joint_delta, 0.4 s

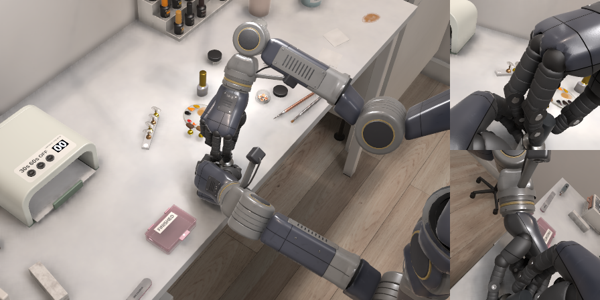R joints -24 61 22 45 19 -101 -82, 562 50 71, 0 0 -100, -16 99 0, 12, tips 15 31 124, 24 57 125, 6 60 125, -10 40 65, -21 39 59. L joints -47 16 55 91 32 -55 14, 563 54 22, 21 -78 -59, -97 -26 0, 24, tips 17 -26 124, 25 -65 125, 6 -66 125, -10 -43 56, -22 -42 51. Torso joints 481. Camera 95 770 1052, 36 -55 -75, -81 -59 4

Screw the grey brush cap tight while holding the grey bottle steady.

R437416543674438565711488t503524491i497488495m499488494r500500496l501500496 L500499500498501501499485t502475492i498513496m499513495r500500499l500500500
